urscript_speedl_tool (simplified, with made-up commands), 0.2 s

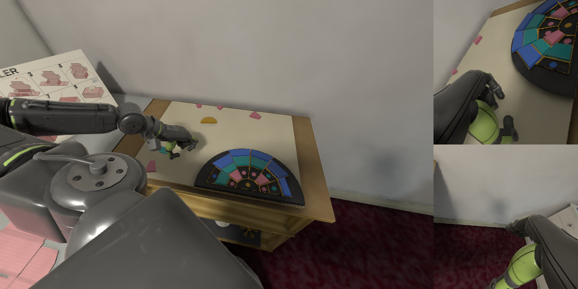R 496 280 135, 0 100 0, 70 0 72, 96, tips 15 -12 123, 21 106 124, 4 106 125, -13 107 122, -28 104 102. L -117 472 368, 4 100 -6, -83 0 -56, 17, tips 17 -24 106, 17 -70 107, 7 -44 74, -10 -40 66, -21 -39 60. Base. Head 44 49. Camera 537, 0 75 66, 100 0 0

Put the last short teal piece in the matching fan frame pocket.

right: speedl(in_tool([0.000, 0.000, 0.000, 0.00, 0.00, 0.00]), a=5)
right: rq_move(0)
right: set_thumb([0.000, 0.000, 0.000])
right: set_index([0.000, 0.000, 0.000])
right: set_middle([0.000, 0.000, 0.000])
right: set_ring([0.000, 0.000, 0.000])
right: set_little([0.000, 0.000, 0.000])
left: speedl(in_tool([-0.175, 0.068, -0.006, 0.09, -0.13, -1.24]), a=5)
left: rq_move(208)
left: set_thumb([0.000, 0.000, 0.000])
left: set_index([0.000, 0.000, 0.000])
left: set_middle([0.000, 0.000, 0.000])
left: set_ring([0.000, 0.000, 0.000])
left: set_little([0.000, 0.000, 0.000])
set_base([0.000, 0.000, 0.00])
set_head([0.00, 0.00])
